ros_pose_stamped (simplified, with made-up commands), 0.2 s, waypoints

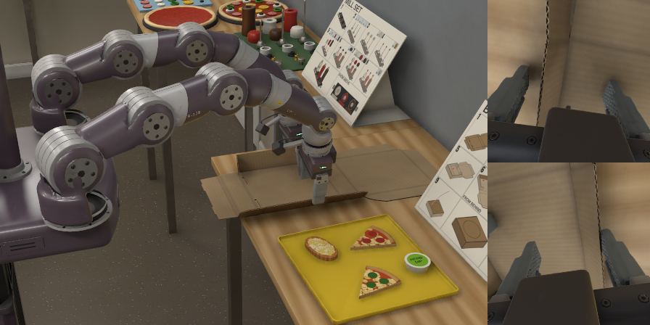R 612 12 994, 6 24 -97, 0 -97 -24, 76. L 644 203 958, 14 3 -99, 0 -100 -3, 92. Base. Camera 42 -1386 1896, 24 84 -49, 96 -28 -1
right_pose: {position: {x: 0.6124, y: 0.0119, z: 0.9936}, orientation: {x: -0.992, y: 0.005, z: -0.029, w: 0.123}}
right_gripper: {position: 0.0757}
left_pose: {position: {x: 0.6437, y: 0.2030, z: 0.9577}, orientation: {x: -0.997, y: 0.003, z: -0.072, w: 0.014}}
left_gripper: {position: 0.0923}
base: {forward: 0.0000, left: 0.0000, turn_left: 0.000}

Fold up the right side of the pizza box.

right_pose: {position: {x: 0.6144, y: 0.0251, z: 0.9993}, orientation: {x: -0.985, y: 0.007, z: -0.028, w: 0.168}}
right_gripper: {position: 0.0619}
left_pose: {position: {x: 0.6415, y: 0.2012, z: 0.9457}, orientation: {x: -0.997, y: 0.002, z: -0.069, w: 0.025}}
left_gripper: {position: 0.0940}
base: {forward: 0.0000, left: -0.0001, turn_left: 0.000}
